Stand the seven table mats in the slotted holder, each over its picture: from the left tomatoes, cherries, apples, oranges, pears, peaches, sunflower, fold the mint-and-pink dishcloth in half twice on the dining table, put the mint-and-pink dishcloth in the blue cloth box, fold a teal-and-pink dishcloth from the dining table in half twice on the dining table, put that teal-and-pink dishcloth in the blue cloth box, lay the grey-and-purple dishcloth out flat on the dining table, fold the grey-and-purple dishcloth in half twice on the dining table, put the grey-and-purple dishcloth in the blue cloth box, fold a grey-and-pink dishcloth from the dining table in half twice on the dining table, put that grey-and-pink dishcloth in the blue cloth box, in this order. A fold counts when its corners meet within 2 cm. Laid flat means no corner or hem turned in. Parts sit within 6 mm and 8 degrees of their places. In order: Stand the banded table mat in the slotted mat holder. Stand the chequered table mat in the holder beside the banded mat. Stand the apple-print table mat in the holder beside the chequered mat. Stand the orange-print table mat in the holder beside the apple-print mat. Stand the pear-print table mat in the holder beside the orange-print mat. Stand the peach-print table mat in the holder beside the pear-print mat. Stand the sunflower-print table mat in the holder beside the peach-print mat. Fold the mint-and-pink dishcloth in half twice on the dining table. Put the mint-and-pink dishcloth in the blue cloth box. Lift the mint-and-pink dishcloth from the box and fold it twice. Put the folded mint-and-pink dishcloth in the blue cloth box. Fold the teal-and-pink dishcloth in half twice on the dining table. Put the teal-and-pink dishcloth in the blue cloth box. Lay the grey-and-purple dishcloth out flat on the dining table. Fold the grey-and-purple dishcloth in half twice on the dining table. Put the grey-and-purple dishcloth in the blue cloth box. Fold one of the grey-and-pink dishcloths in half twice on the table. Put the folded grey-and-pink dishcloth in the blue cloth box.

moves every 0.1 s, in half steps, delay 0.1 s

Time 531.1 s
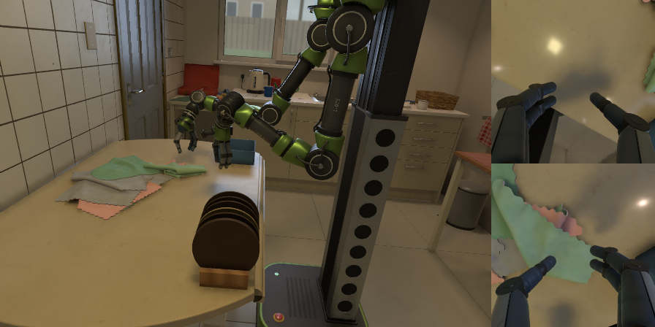C521 R440620591497600498559503581051t500465646i512533647m488533647e536572589 L482603515500600500456500590049t500534645i512467647m488467647e566581473

R564516488502484496500
R562516489502486496500
R550514490502488496500
R535508492502490498500
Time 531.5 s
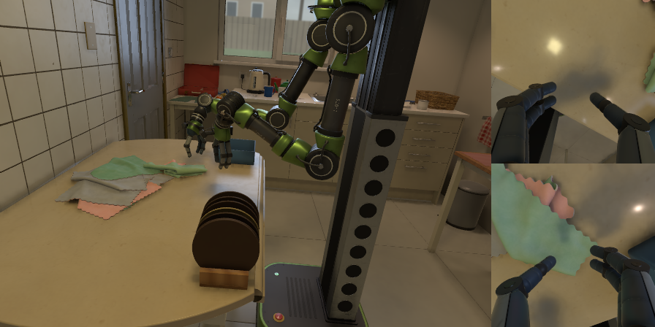C521 R451623589499600500551501586051t500465646i512533647m488533647e544575588 L483603515500600500456500590049t500534645i512467647m488467647e566581473

R519504496
hold
hold
hold
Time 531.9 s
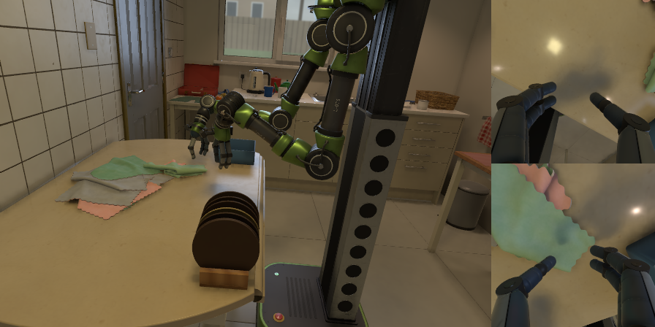C521 R452623588500600500550500587051t500465646i512533647m488533647e546576587 L482603515500600500456500590049t500534645i512467647m488467647e566581473

R502502498500502500500
R500508498
R500518496498504502500
R498526496496506503500
R498534496496508503500
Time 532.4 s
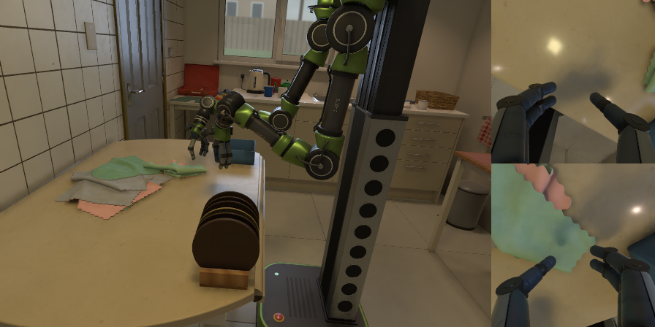C521 R452625588499600499551501586051t500465646i512533647m488533647e546576587 L482603515500600500456500590049t500534645i512467647m488467647e566581473

R496536498496508503500
R498534498496508503500
R500530498
R500526498
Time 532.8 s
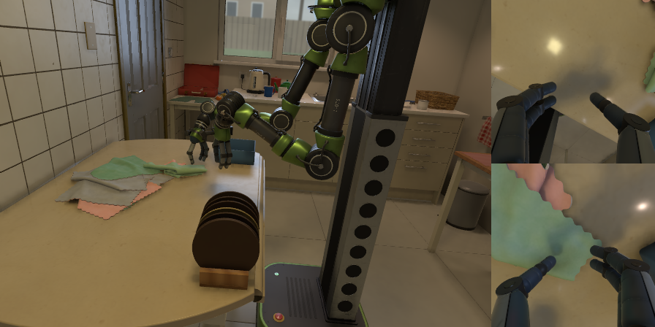C521 R451631588498600497555504583051t500465646i512533647m488533647e547576587 L482603515500600500456500590049t500534645i512467647m488467647e566581473

R500524498
R502520498
R502518498
R502512498
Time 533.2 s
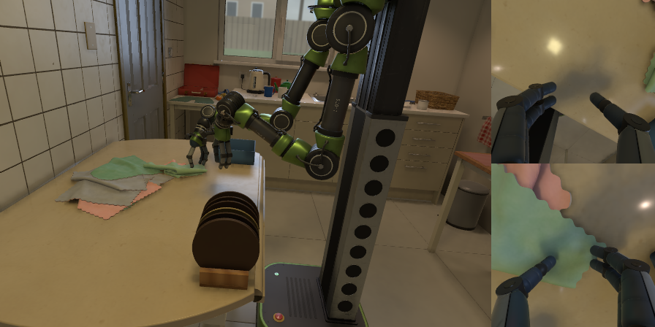C521 R451636587497600496555505583051t500465646i512533647m488533647e547576587 L482603515500600500456500590049t500534645i512467647m488467647e566581473

R502510498
hold
R502502500
hold
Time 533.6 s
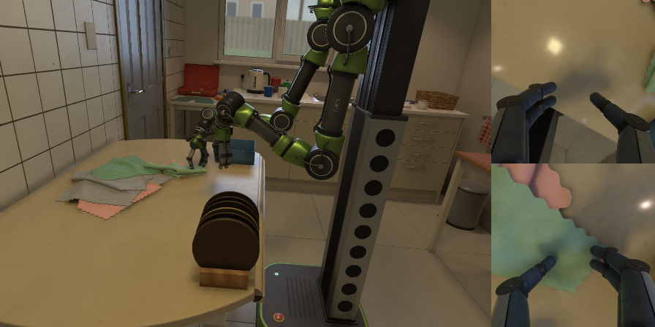C521 R451637587497600496555505583050t500465646i512533647m488532647e547576587 L483603515500600500456500590049t500534645i512467647m488467647e566581473

Rt500501500m500501500
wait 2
R497502494494500503500t500505500i500495500m500495500
R494502487489500507500
R492502485487500508500t500505500i500495500m500495500
R494502485t500505500i500495500m500495500
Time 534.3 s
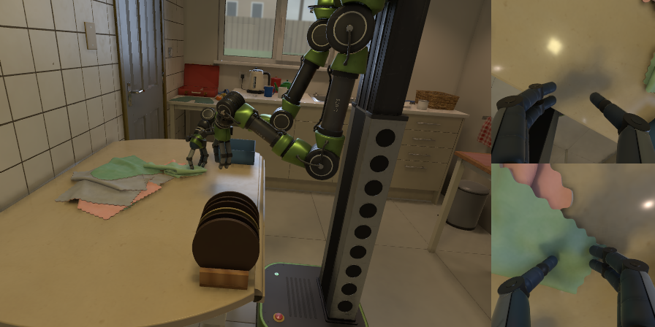C521 R450637586495600493555509583044t500470646i512531647m488530647e547576588 L483603515500600500456499590049t500534645i512467647m488467647e566581473

R495502487491500505500t500505500i500495500m500495500
R495504489491500505500t500505500i500495500m500495500
R495504489489500507500t500505500i500495500m500495500
R497504490487500508500t500505500i500495500m500495500
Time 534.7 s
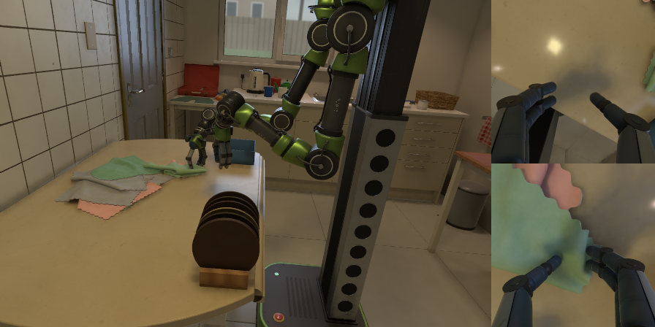C521 R449637584491599487555515582032t500476646i512526646m488524647e547576588 L483603515500600500456500590049t500534645i512467647m488467647e565581473

R497504490485500510500t500505500i500495500m500495500
R499504492482500512500t500505500i500496500m500495500
Rt500505500i500496500m500496500
Rt500505500i500496501m500496501
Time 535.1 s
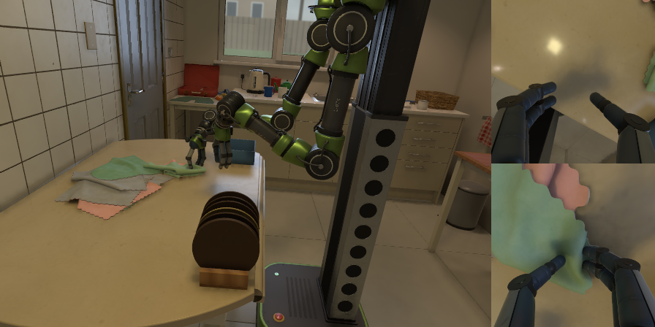C521 R448637583486597480554524581021t500481646i512521646m488519646e549577588 L483603515500600500456499590049t500534645i512467647m488467647e566581473

Rt500505500i500497501m500496501
Rt500505500i500497501m500496501
Rt500505500i500496500m500495500
Rt500505500i500496500m500495500
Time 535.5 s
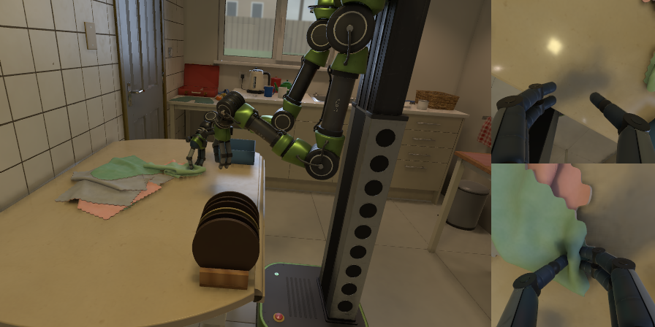C521 R448637583485597479554526580011t500487646i512516646m488514647e549577588 L483603515500600500456500590049t500534645i512467647m488467647e566581473

Rt500506500i500496501m500495500
R500502498t500506500i500496501m500495500
Rt500507499i500495500m500494500
Rt500502499i500494500m500493500
Ri500493499m500497499 L500500500
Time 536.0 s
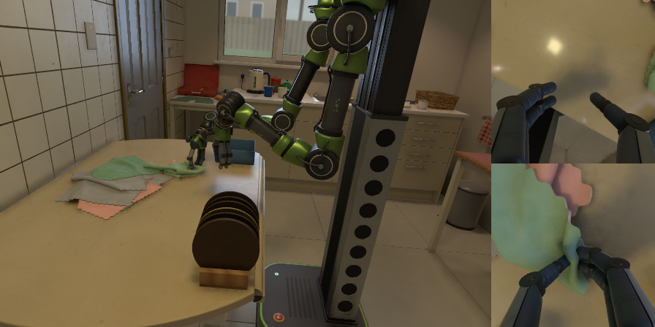C521 R448637583485596478553526580004t500490647i512512647m488510648e549577588 L483603515500600500456499590049t500534645i512467647m488467647e566581473

Rt500506498i500497499m500496498
Rt500516493i500492496m500490495
Rt500524488i500486493m500483492
Rt500528485i500481491m500479490
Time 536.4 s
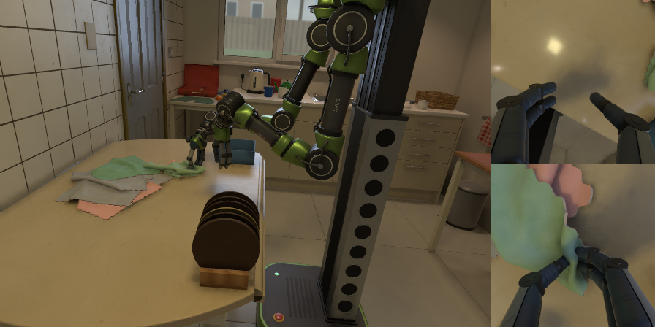C521 R448637583485596478553526580001t500492646i512510647m488509647e549577588 L482603515500600500456500590049t500534645i512467647m488467647e565581473

Rt500527485
R502500498
R502498498
R502492498
R502484498
R502478500
R504472500502502498500
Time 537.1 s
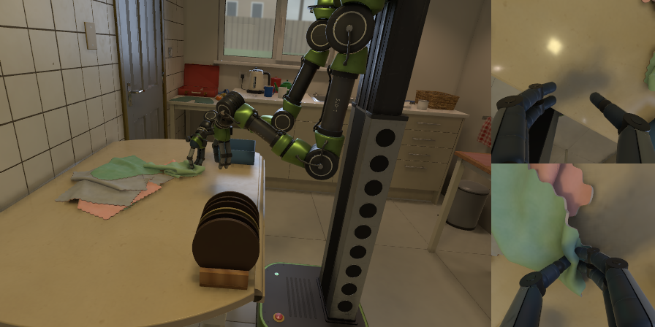C521 R448636582485596478553526580001t500492646i512510647m488509647e549577588 L482603515500600500456500590049t500534645i512467647m488467647e565581473

R504468500506502497500
R506466501513504492500
R508464501518504488500
R510464503520504486500
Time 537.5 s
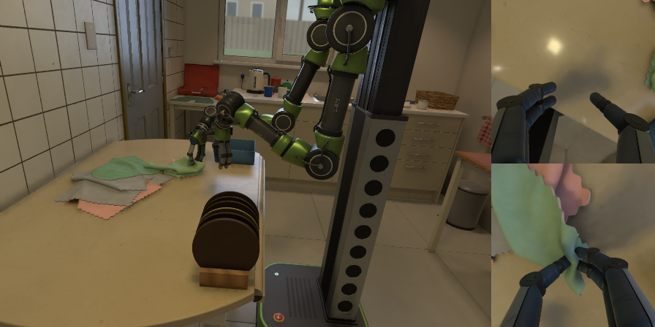C521 R449630583490598486556517581001t500492646i512510647m488509647e549577587 L482603515500600500456500590049t500534645i512467647m488467647e565581473

R508468503518504488500
R506476503515504490500
R504486500
R504492500
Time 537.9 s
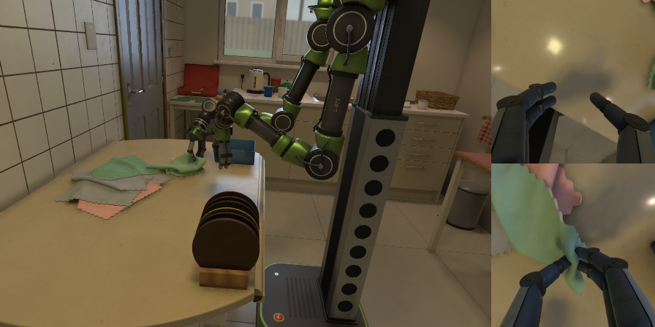C521 R450626584495600494559508581001t500492646i512510647m488509647e548576587 L482603515500600500456500590049t500534645i512467647m488467647e565581473

R504496500502500498500
hold
hold
hold
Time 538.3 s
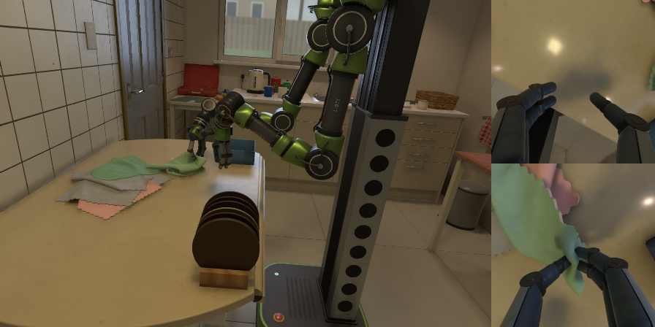C521 R450626584496600495559507581001t500492646i512510647m488509647e548576587 L482603515500600500456500590049t500534645i512467647m488467647e565581473

R500496502
R499490506
R498480514500498500500
R500470520
R499462528500496500500
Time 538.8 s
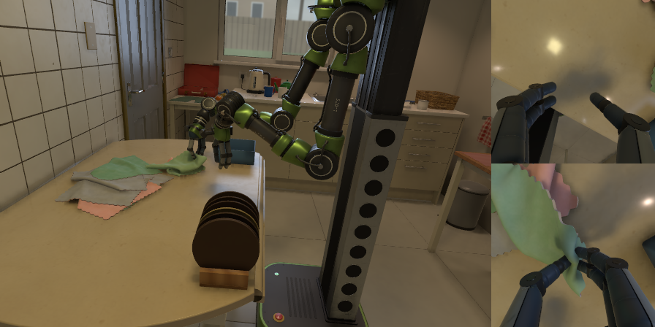C521 R450622586496600494558507581001t500492646i512510647m488509647e547576587 L482603515500600500456500590049t500534645i512467647m488467647e565581473

R496456534500496500500
R495452538
R495454540500496498500
R495456542
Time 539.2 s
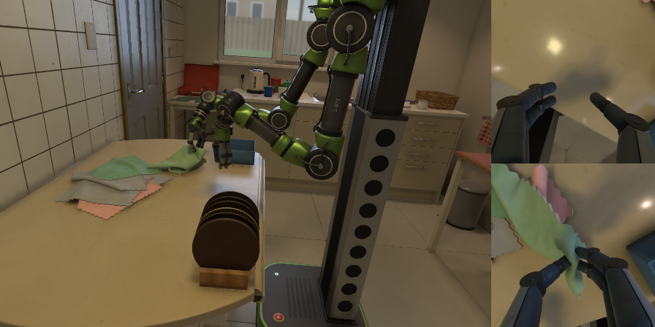C521 R449616592496600494556507582001t500492646i512510647m488509647e544575590 L482603515500600500456500590049t500534645i512467647m488467647e565581473

R493456541500496500500
R493458543
R495460544500496500500
R494462546
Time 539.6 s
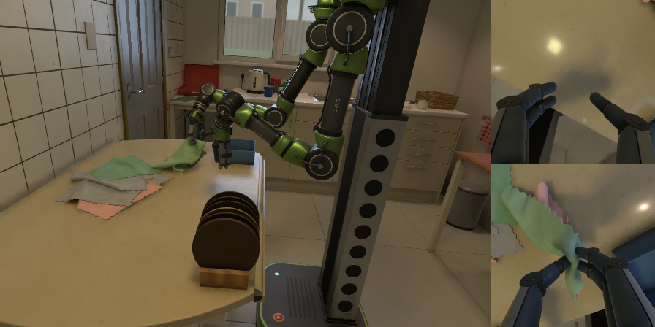C521 R447609600496600494555507584001t500492646i512510647m488509647e540573593 L482603515500600500456500590049t500534645i512467647m488467647e565581473

R494464546
R495464544500498500500
R495468538
R497476528
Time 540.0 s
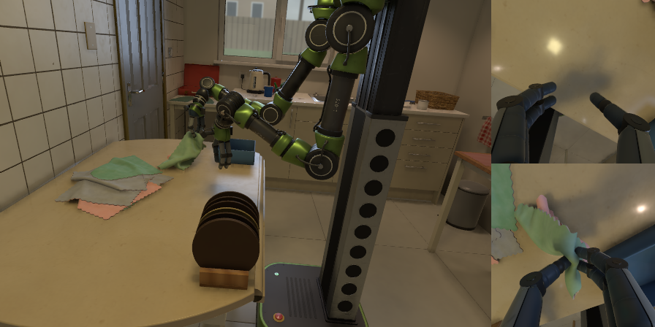C521 R446603607496600494553507584001t500492646i512510647m488509647e536571597 L482603516500600500456500590049t500534645i512467647m488467647e565581473

R498484518502498500500
hold
hold
hold
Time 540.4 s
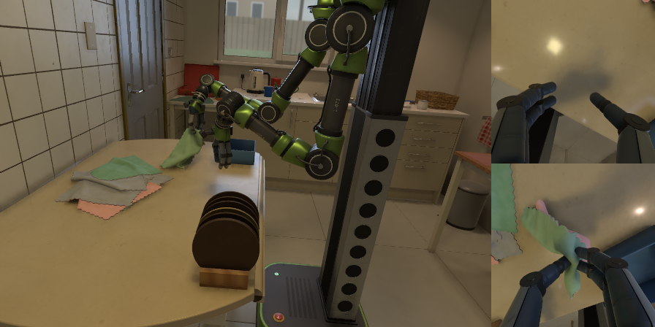C521 R446601610496600494553507585001t500492646i512510647m488509647e535570598 L482603516500600500456500590049t500534645i512467647m488467647e566581473

hold
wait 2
R502490496
R501482494500500502500 L500500496500502500500
R499464488501502506500 L499500494500506500500
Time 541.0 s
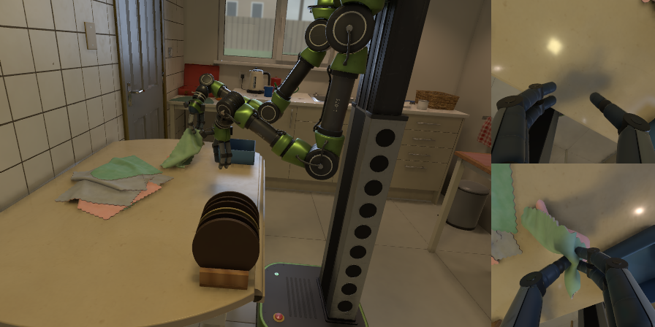C521 R446601609496600494553507585001t500492646i512510647m488509647e535570598 L482603516500600500456500590049t500534645i512467647m488467647e565581473

R496448481503502508500 L497500490500510500500
R495432475505504511500 L497502488500512500500
R495422471507504511500 L496502485500514500500
R496416467506504513500 L495504487500514500500
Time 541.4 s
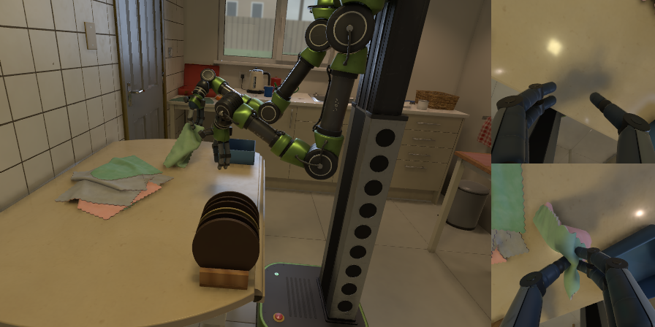C521 R445592607491600496553508584001t500492646i512510647m488509647e534570596 L482604514500600500461500592049t500534645i512467647m488467647e565581473

R500416464504502515500 L494502487500516500500
R507422457504502515500 L494502487500516500500
R518430450502500514500 L494502487500516500500
R530442439502498514500 L496504485500516500500
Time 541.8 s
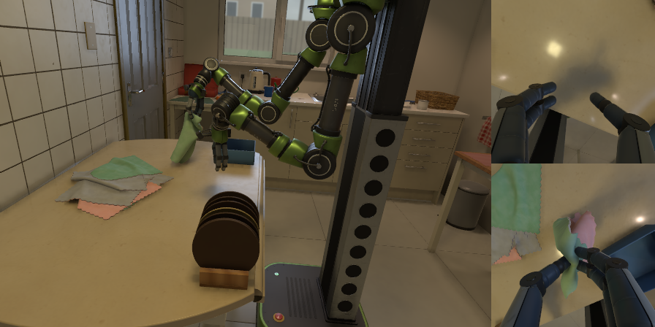C521 R444578600483599500554509584001t500492646i512510647m488509647e534570594 L480604512500600500470500595049t500534645i512467647m488467647e563581473

R538454432500496514500 L496504485500514500500
R545464429499494512500 L496502485500514500500
R547472429497494512500 L495502487500516500500
R551480428497490508500 L494502487500516500500
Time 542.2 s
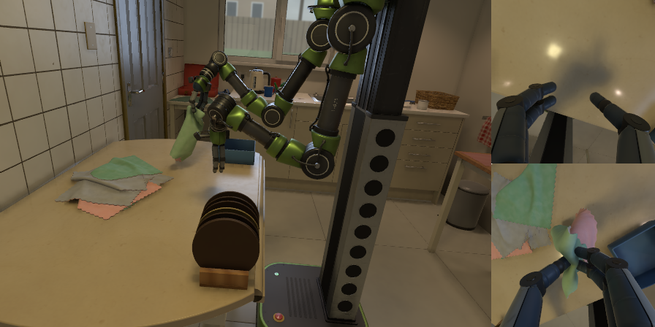C521 R450570589475597500551513585001t500492646i512510647m488509647e540573589 L479605510500600500479500598049t500534645i512467647m488467647e561581473

R555486428499488508500 L494502487500516500500
R557492430499486506500 L494502487500514500500
R559496431498486504500 L495502487498516500500
R559498431498486504500 L495502487500516500500
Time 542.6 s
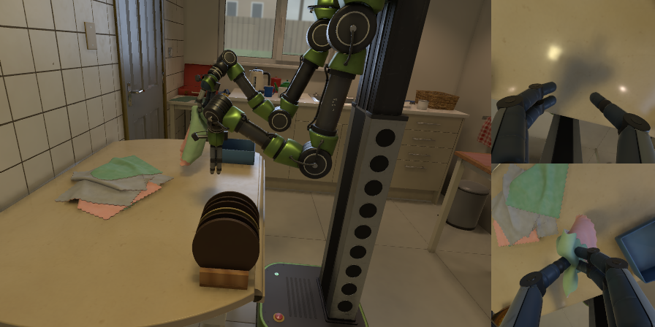C521 R460568575471596497544516588001t500492646i512510647m488509647e547576585 L478606507500600500489500599049t500534645i512467647m488467647e559580474

R559496431498484504500 L496504485500516500500
R559496431500484504500 L494504485500514500500
R559498433498484502500 L494502487500514500500
R559498433498486502500 L494502487500514500500
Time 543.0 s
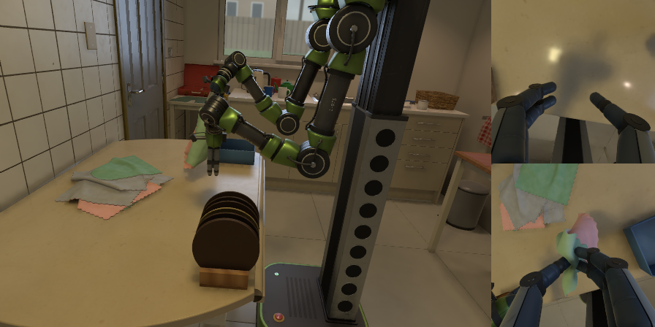C521 R470568563469595494535518592000t500492646i512510647m488509647e555579582 L476606505500600500498500600049t500534645i512467647m488467647e557580474

R559498433498486504500 L495502487500516500500
R554498436500486504500 L495502487500514500500
R549498446500486502500 L497502490500514500500
R537498460500490502500 L497502494
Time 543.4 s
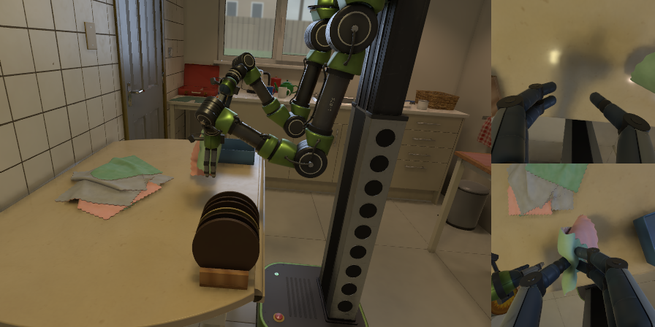C521 R479568552468594491527519594000t500492646i512510647m488509647e562580580 L475607503500600500507500600049t500534645i512467647m488467647e555580474

R525498473 L498502496498506500500
R514500486
R507500493498498500500
hold
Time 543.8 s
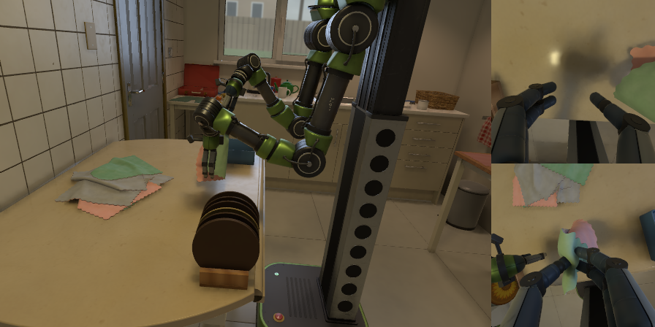C521 R482568549468594490525519595000t500492646i512510647m488509647e564580580 L475607502500600499510500600049t500534645i512467647m488467647e554580474

R502498500
hold
hold
hold
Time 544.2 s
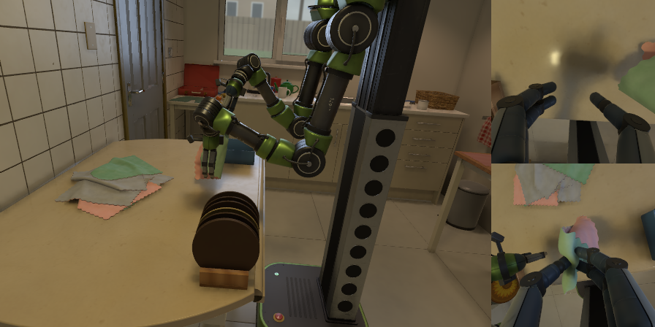C521 R482568548468594489524520595000t500492646i512510647m488509647e564580580 L475607502500600499510501600049t500534645i512467647m488467647e554580474

hold
hold
hold
hold
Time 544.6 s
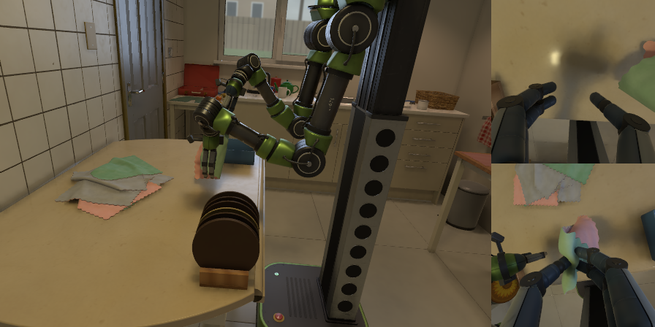C521 R482568549468594489524520595000t500492646i512510647m488509647e564580580 L475607502500600499510501600049t500534645i512467647m488467647e554580474

hold
hold
hold
hold
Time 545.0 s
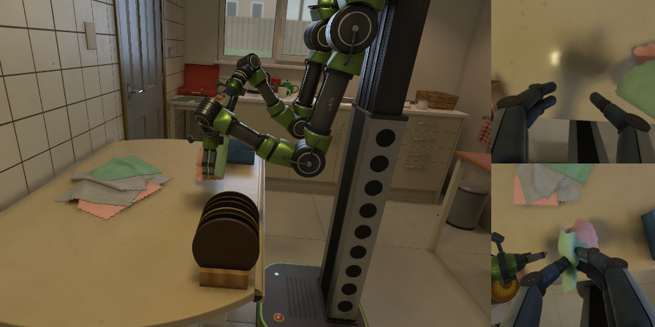C521 R482568549468594489524520595000t500492646i512510647m488509647e564580580 L475607502500600499510501600049t500534645i512467647m488467647e554580474

hold
hold
hold
hold
